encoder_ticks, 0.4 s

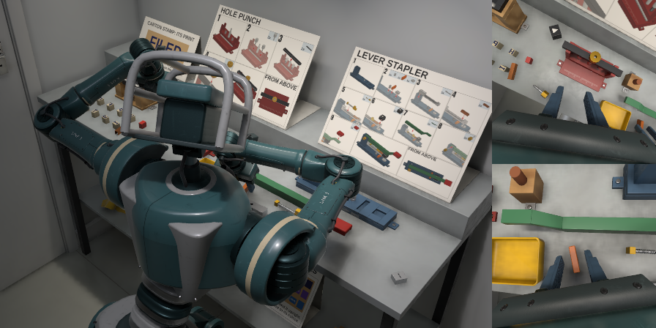R joints 91 -9 -90 101 -115 92 94, 359 150 31, 43 11 -90, 27 -96 0, 40. L joints 91 95 -59 116 -90 99 34, 367 467 181, 40 10 -91, 24 -97 0, 40. Torso joints 259. Base. Camera -554 -658 966, 61 54 -58, 66 -75 1
3084,1948,1024,3199,738,3093,3119,40,3086,3131,1373,3371,1025,3171,2435,40,259,0,0,2048

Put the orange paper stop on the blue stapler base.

3078,1949,1016,3199,731,3088,3121,0,3086,3131,1373,3371,1025,3171,2435,39,259,0,0,2048
